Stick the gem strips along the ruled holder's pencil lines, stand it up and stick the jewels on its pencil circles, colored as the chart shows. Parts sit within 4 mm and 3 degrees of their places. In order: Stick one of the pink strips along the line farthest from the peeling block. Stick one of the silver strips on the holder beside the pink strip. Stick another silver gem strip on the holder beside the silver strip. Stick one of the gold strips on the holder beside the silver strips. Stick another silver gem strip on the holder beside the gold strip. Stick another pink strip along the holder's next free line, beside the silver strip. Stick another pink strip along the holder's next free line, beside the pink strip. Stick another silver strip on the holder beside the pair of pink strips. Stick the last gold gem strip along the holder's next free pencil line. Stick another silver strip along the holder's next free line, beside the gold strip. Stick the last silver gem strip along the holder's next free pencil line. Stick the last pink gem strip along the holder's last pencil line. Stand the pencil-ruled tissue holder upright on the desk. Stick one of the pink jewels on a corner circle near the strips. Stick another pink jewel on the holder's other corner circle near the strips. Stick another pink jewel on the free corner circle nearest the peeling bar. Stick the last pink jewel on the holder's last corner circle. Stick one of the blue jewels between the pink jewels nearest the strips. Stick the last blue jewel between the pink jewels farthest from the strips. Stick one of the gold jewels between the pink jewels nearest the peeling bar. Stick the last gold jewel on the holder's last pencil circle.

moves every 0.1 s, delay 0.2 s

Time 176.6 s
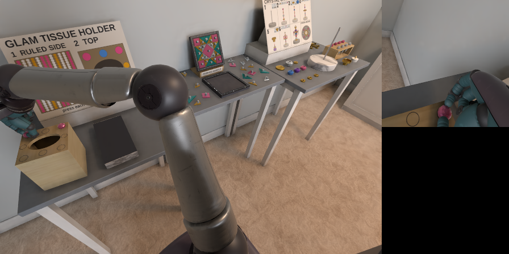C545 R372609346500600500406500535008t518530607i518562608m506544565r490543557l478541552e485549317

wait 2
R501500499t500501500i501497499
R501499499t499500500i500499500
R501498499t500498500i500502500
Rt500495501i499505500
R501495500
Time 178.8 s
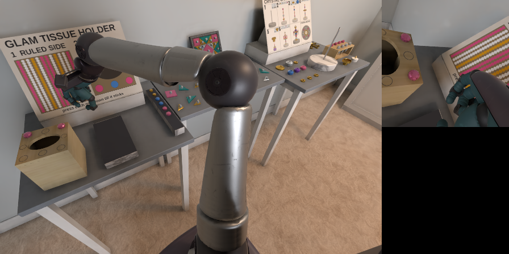C545 R413600370499600501405499531014t518526607i517568608m506543574r490540566l478540559e514543317

R572530538500498500500
R572533537500498500500
R571535537e542521515
R570537536500498500500
R568540536
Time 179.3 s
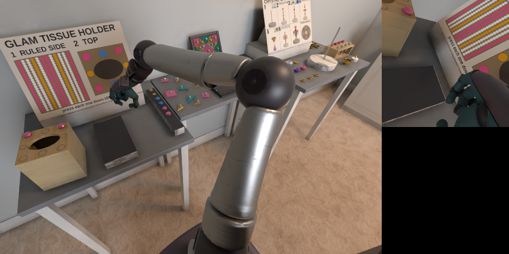C545 R442612385500600500404499529014t518526607i517568608m506543574r490540566l479539559e531546319

R566541534
R558538530500499500500
R549533525
R536526518500499499500
R526519513
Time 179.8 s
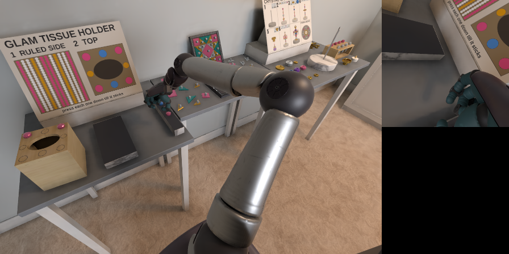C545 R469624402499600500403499526014t518526607i517568608m506543574r490540566l479539559e548554329

R514511507
R507505503
hold
hold
hold
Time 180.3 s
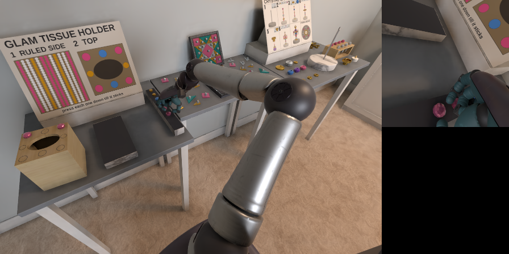C545 R477631407500600500403500525014t518526607i517568608m506543574r490540566l479539559e553559332

hold
hold
hold
R499499498
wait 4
R498502499
R496504498
R496507498
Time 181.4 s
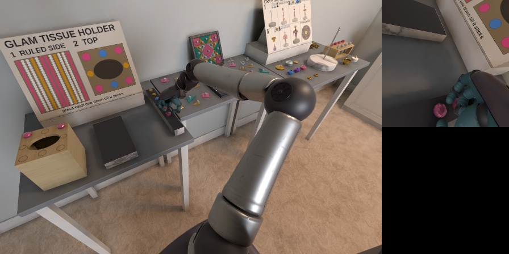C545 R477631407500600500403500525014t518526607i517568608m506543574r490540566l479539559e553559332

R497508498
R498507498
R499506498
hold
hold
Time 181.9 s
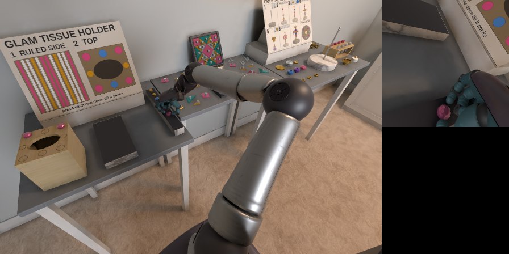C545 R476634406500600500403500526014t518526607i517568608m506543574r490540566l479539559e553559333

Ri500499500
hold
Ri500499500
hold
Rt500505500i501495500
hold
Ri501495500
Ri500495500
Rt500497500i500499500
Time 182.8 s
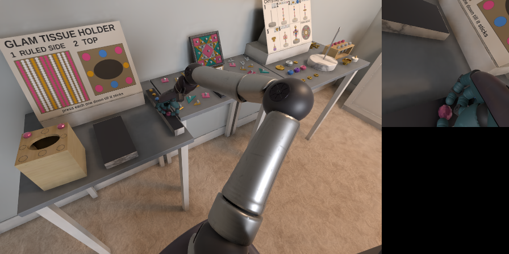C545 R475634406500600500403500525010t518529607i518565608m506543574r490540566l479539559e553560333

Rt500499499i500498499m500500499r500500499l500500499
Rt500501498i501497498m500500497r500500497l500500497
Rl501500497
R501498499t500503499i500496499m500500497r500500497
R501496499i500496499m500500497r500500497l501501498
R499492498m500500497l500500498
R492485491t500503499i501495498m500500497r500500497l500500498
R482477482m500500497r500500497l500500498
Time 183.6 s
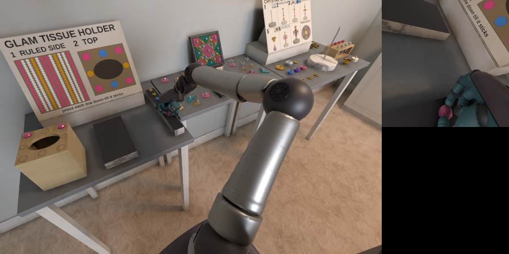C545 R476634406500600500403500525008t518530606i518563608m506543570r490540562l479539556e553560333

R468466468500501500500m500500497r500501498
R457456457r500501498l500501499
R448451448500502500500e476464467
R445450444m500501499r499501499l500501499
R443452441500502500500
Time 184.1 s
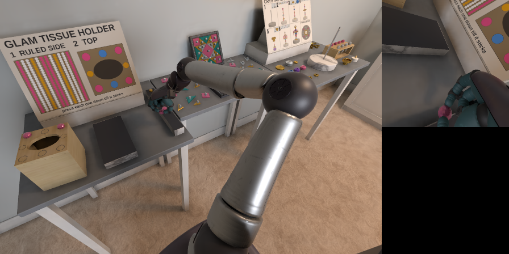C545 R467624398500600500403500526008t518530606i518563608m506544566r490540559l479540553e549552327

R441454440500502500500
R440458439500502500500r500502499
R438462438500502501500
R437468437499502501500
R436474436499502501500
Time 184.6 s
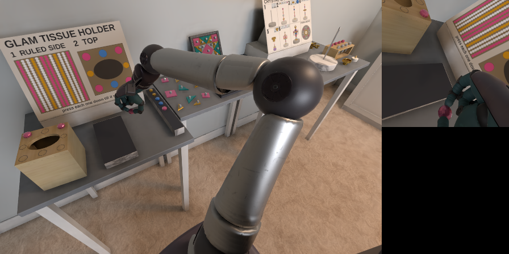C545 R445605376500600501404500529008t518530606i518563608m506544565r490541558l478541552e537538313

R435484435500503500500
R436494436500503500500
R444506443
R454515454500502501500
R467518467
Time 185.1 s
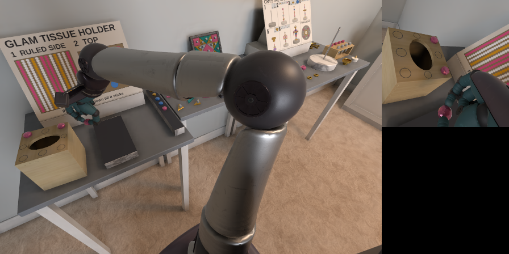C545 R417600348501600500405501533008t518530606i518563608m506544565r490543557l478541552e520535298

R478517477
R488512487
R495506493
hold
hold
